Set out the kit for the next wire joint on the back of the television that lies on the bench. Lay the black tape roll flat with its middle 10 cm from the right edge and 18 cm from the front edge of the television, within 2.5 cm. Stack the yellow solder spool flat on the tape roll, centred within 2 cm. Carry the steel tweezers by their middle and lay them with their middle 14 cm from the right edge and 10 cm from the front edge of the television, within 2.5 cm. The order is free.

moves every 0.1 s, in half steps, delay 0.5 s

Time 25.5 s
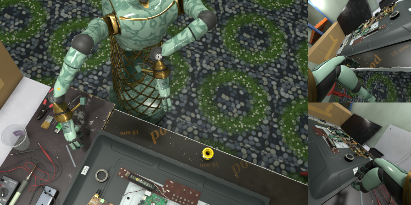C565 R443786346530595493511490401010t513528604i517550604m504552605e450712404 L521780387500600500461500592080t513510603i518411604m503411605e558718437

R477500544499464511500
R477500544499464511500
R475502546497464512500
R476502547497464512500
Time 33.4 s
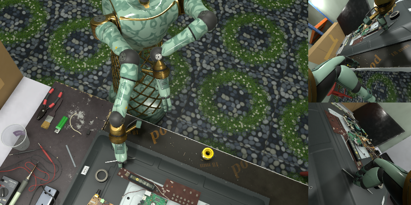C565 R484797330500600500505500400000t513534604i519542606m504545605e489731403 L521780387500600500461500592080t513510603i518411604m503411605e558718437

hold
R499500506
hold
hold
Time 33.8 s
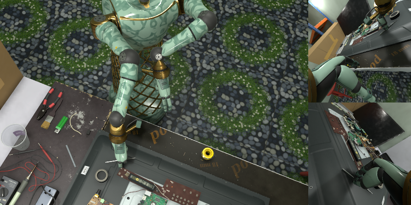C565 R484797330500600500505500400000t513534604i519542606m504545605e489731403 L521780387500600500461500592080t513510603i518411604m503411605e558718437

Rt502507498i499495499m500498499 L517500515
R499496506t500499500i500499500m500499500 L536500525
R499482506t500498500i500502500m500502500 L547500534
R502464506t500497500i500503500m500503500 L550500537
R513440507t500497500i501506501m500505500 L551498538
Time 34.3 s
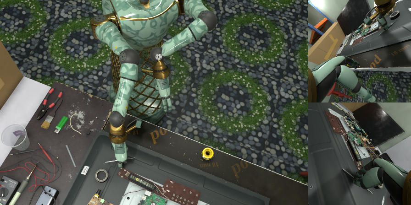C565 R484797330500600500505500400000t513534604i519543606m504545605e489730403 L521780387500600500461500592080t513510603i518411604m503411605e558718437

R527426509499502496500t500493500i501512500m500508500 L553498537
R546440512498504481500t500484499i501522499m500515500 L553500537
R560462514497504471500t500477499i500525498m500520500 L551502538
R565478514498504466500t500475500i499527499m500522501 L549500535
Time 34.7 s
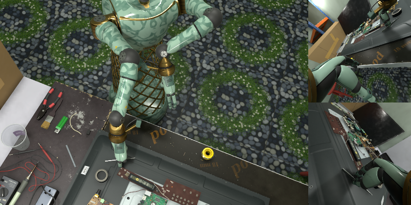C565 R484795330500600500505500400001t513531605i519544606m504545605e490730403 L527780391500600500461500592080t513510603i518411604m503411605e564716440

R568486515498506463500t500483500i498518500m500518500e495482507 L547500534
R567490516497506461500i498509500e485476504 L538500528
R565490514496506463500e480478501 L527500522
R565492514497506464500e475484494 L514500512
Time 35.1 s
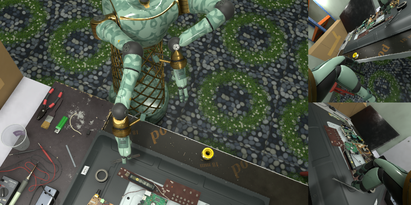C565 R490782331506600499503499400016t513524605i520552607m503554605e492724407 L539780399500600500461500592080t513510603i518411604m503411605e575714447

R565492514497506464500e478490492
R565492514497506461500
R565492514498504463500
R567492516497504464500
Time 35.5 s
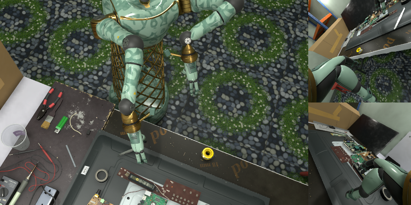C565 R506778333532595497499497400063t513501605i518578606m503577606e492719410 L549780406500600500461500592080t513510603i518411604m503411605e584714456

R569494516497506464500e524522501
R575492517497506467500e524526498
R581490517497504471500e524528498
R579490516e520528497
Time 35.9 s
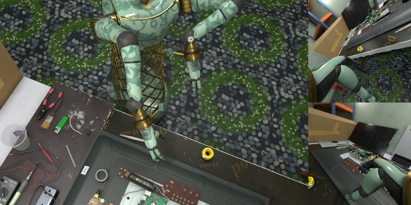C565 R522776336557582492493496400066t513500604i518578606m503578605e487715410 L551780407500600500461500592080t513510603i518411604m503411605e585715458

R572490514e517528496
R556490512e516526497
R540492509e513524497
R521496507e506518495
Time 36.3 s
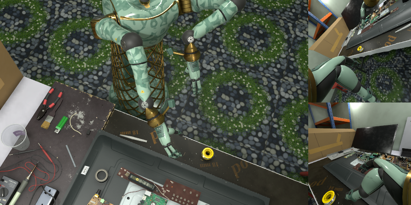C565 R539774338575565489488496401066t513500604i518578606m503578605e492718411 L551780407500600500461500592080t513510603i518411604m503411605e585715458

Re499510493
hold
hold
hold
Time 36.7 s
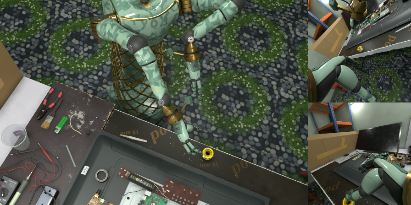C565 R555771341579560488487497401066t513500604i518578606m503578605e496723412 L551780407500600500461500592080t513510603i518411604m503411605e585715458

hold
R495500504
L497498502
hold
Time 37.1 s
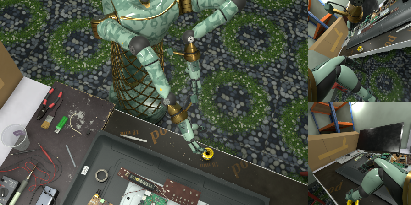C565 R558771341579560488487497401066t513500604i518578606m503578605e497724412 L551780407500600500461500592080t513510603i518411604m503411605e585714458

R495500504 L497500502
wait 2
R495504504 L497504502
R495514504e497522493 L497514502e503522498
R498530504e497538493 L498528501e503538498
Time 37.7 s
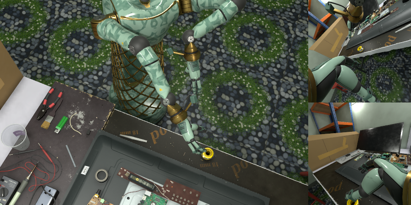C565 R558771341579560488487497401066t513500604i518578606m503578605e497724412 L551780407500600500461500592080t513510603i518411604m503411605e585714458

R498542504e498548494 L498542501e502546496
R497552502e502554496 L498552501e499548493
R495548504e501552494 L498548501e501546494
R497538505e498546494 L497540502e500542497
R495538504e498546494 L497538502e500542497
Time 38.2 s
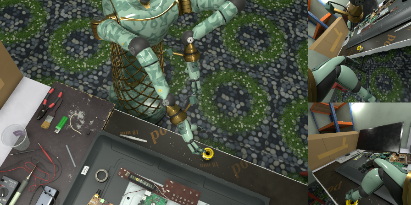C565 R558774341579560488487497401066t513500604i518578606m503578605e497727412 L551783407500600500461500592080t513510603i518411604m503411605e585718458

R495538504e497546493 L496538501e500542497
R498538504e497546493 L497538500e500542497
R497540502e498546494 L498538501e502542499
R497538502e498546494 L498536501e502542499
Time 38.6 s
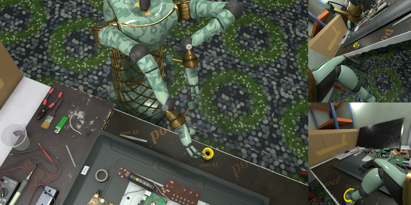C565 R558784341579560488487497401066t513500604i518578606m503578605e498735412 L551792407500600500461500592080t513510603i518411604m503411605e585726457

R498530504e495540494 L498532501e501540502
R497518505e492530493 L497520502e501530504
Re492516493 L497506502
hold
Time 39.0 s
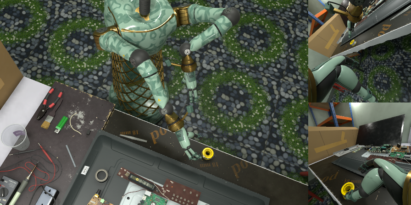C565 R558792341579560488487497401066t513500604i518578606m503578605e498744412 L551801407500600500461500592080t513510603i518411604m503411605e585734457

hold
R497502502
hold
R504508502500502497500t500505500i500496500m500495500
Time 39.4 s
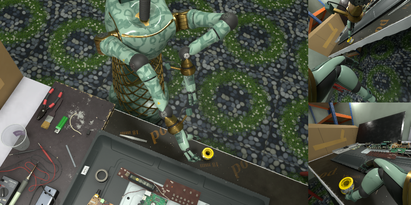C565 R558798341579560488487497401066t513500604i518578606m503578605e497751412 L551807407500600500461500592080t513510603i518411604m503411605e585742458

R519520498
R532528495i500496500
R537530496t500504500i500499500m500499500
R532526498499500498500t500501500i500499500
R518516501
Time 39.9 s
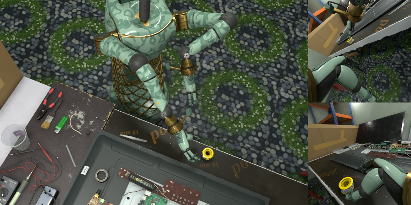C565 R558798341579560488487497401066t513500604i518578606m503578605e497751411 L551807407500600500461500592080t513510603i518411604m503411605e586742458

R507508502
hold
hold
hold
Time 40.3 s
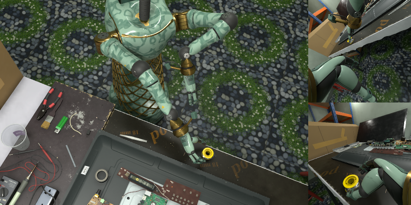C565 R565803340580559487486497401057t513505604i518574606m503574605e499761409 L551807407500600500461500592080t513510603i518411604m503411605e585742458

hold
hold
R493498508
R492498509
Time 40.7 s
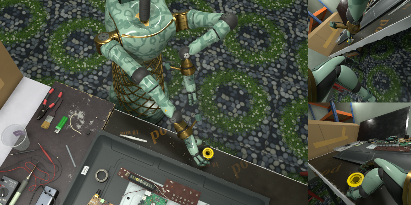C565 R568806339580559487486497401056t513505604i518574606m503574605e499768407 L551807407500600500461500592080t513510603i518411604m503411605e585742458

hold
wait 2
R495500507t500505500i500496500m500495500
R495502507
Ri500496500m500495500
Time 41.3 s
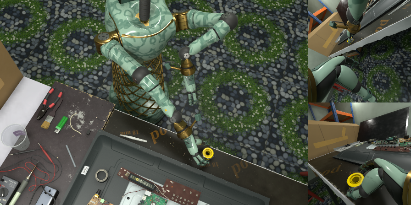C565 R568805339580558487486497401056t513505604i518574606m503574605e499767408 L551807407500600500461500592080t513510603i518411604m503411605e585742458

R495500507t499505500i500496500m500495500
Rt499504500i500495500m500495500
Rt500504500m500495500
Rt500504500i500495500m500495500
Rt500499500i500495500m500500499
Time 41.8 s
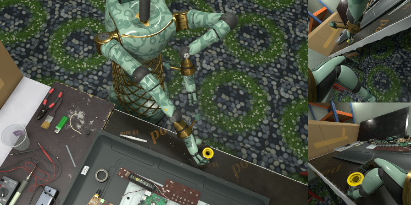C565 R568806339580558487486497401050t513508604i518571606m504571605e500767408 L551807407500600500461500592080t513510603i518411604m503411605e585742458

Rt500504499i500498499m500499499
Rt501511499i500495499m500497499
Rt501518497i500492498m500494499
R495498507i500490498
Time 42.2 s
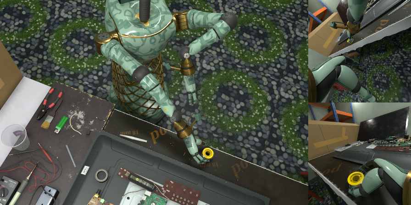C565 R568806339580558487486497401041t513512605i518566606m504566606e500767408 L551807407500600500461500592080t513510603i518411604m503411605e585742458

R495490507t501517497i500489498m500493499
R495478507
R491466505
R485454504
R478450502
R473452501
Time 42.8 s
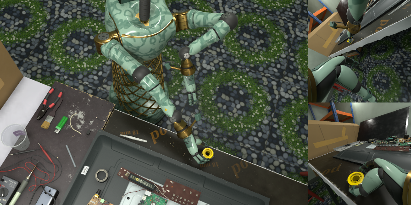C565 R568806339580558487486497401038t513514604i518565605m503565605e500767408 L551807407500600500461500592080t513510603i518411604m503411605e585742458

R481470502
R491490505
R495500504
hold
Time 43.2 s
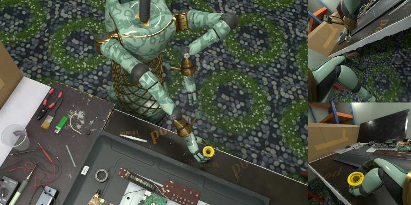C565 R567799339580558487486497401038t513514604i518564605m503564605e498761408 L551807407500600500461500592080t513510603i518411604m503411605e585742458

R493498503
R473482498500502500500
R451466493500504500500
R428460491500508500500
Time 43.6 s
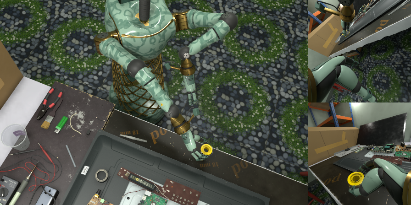C565 R563792339580558487486497401038t513514604i518564605m503564605e495755408 L551807407500600500461500592080t513510603i518411604m503411605e585742458

R413460488500512500500
R405470484500514500500
R401484482500516500500
R400494480500518500500
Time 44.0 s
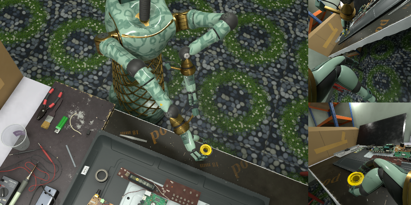C565 R562791338580558487486497401038t513514604i518564605m503564605e494753408 L551807407500600500461500592080t513510603i518411604m503411605e585742458

R398498479500518500500
R396500478501516502500
R397502480501516502500
R398500479500518500500
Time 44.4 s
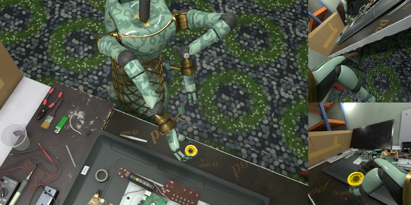C565 R541782334579558479476497403038t513514604i518564605m503564605e484739410 L551807407500600500461500592080t513510603i518411604m503411605e586742458

R398500479500518500500
R400500480501518502500
R400500480500516503500e461504490
R401500479498516501500e460506488
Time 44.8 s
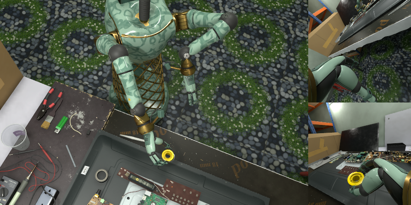C565 R522782329576558471466497406038t513514604i518564605m503564605e477735410 L551807407500600500461500592080t513510603i518411604m503411605e586742458

R401500479500518500500
R404500479500516500500
R409502483500510500500
R422510486498506501500
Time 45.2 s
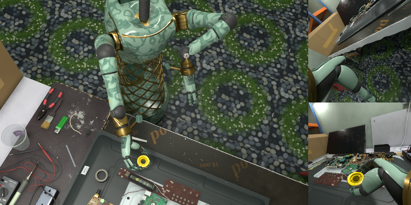C565 R499782324571558461454498411038t513514604i518564605m503564605e467733409 L551807407500600500461500592080t513510603i518411604m503411605e586742458

R437520489
R464530493
R486536498
R497528502
